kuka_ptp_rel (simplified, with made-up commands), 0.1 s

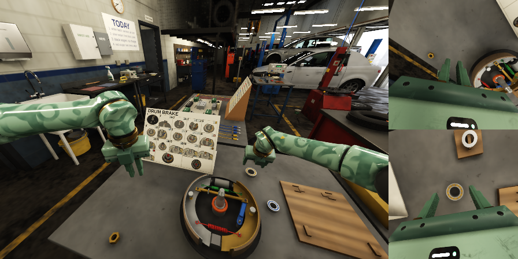R joints 96 17 -108 59 -116 70 28, 670 -143 931, 34 -1 -94, 1 -100 1, 73. L joints 118 64 -102 125 -114 110 -127, 387 273 1069, 1 0 -100, 47 -89 1, 16. Torso joints 335. Base. Head 14 31. Camera 155 23 1395, 83 21 -51, 25 -97 0

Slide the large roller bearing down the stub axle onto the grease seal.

R: PTP_REL {A1 -0.67, A2 -0.17, A3 -0.02, A4 -0.42, A5 -0.17, A6 -0.57, A7 0.18}
